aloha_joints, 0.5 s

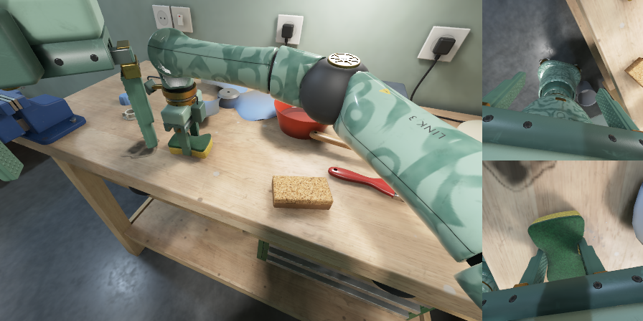R joints 110 9 -93 55 130 -110 26, 648 -77 18, 1 -1 -100, 82 -57 1, 46. L joints 142 21 -89 101 -94 120 -138, 411 48 226, 0 0 -100, 0 -100 0, 110. Torso joints 200. Camera 206 -31 358, 68 -28 -68, -38 -93 0
[2.481, 0.367, -1.548, 1.759, -1.634, 2.094, -2.414, 1.00, 1.914, 0.154, -1.632, 0.953, 2.275, -1.924, 0.460, 0.42, 0.200]

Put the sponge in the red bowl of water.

[2.474, 0.366, -1.550, 1.762, -1.636, 2.089, -2.411, 1.00, 1.936, 0.218, -1.674, 1.174, 2.292, -1.869, 0.584, 0.40, 0.203]
